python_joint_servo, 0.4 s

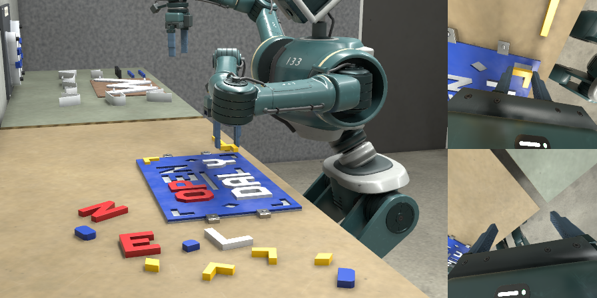R joints 21 121 -2 100 -57 103 -142, 301 -474 230, 0 0 -100, -51 -86 0, 110. L joints 89 18 -79 125 -84 100 -163, 282 20 42, 0 0 -100, -100 0 0, 39. Torso joints 244. Base. Camera 711 1513 422, -26 -93 -25, -96 27 0
right.servo_j([0.359, 2.120, -0.039, 1.741, -0.989, 1.806, -2.483])
right.gripper.move(0.110)
left.servo_j([1.558, 0.317, -1.374, 2.184, -1.471, 1.740, -2.842])
left.gripper.move(0.039)
torso.move(0.244)
base.move(0.000, 0.000, 0.000)

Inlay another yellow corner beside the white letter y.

left.servo_j([1.550, 0.311, -1.384, 2.182, -1.484, 1.734, -2.847])
left.gripper.move(0.033)
